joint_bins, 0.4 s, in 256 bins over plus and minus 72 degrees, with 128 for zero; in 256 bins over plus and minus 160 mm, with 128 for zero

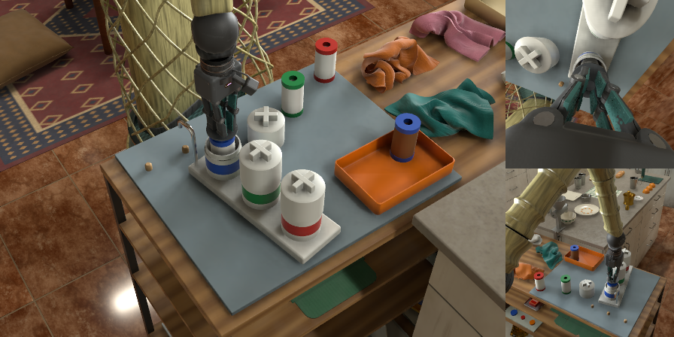R joints 132 23 -23 112 10 -17 -32, 573 -549 971, -1 0 -100, -16 -99 0, 13. Torso joints 816. Camera 1242 -1319 1940, -41 53 -74, 81 59 -2

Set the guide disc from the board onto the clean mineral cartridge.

126 129 129 127 128 130 128 16 128
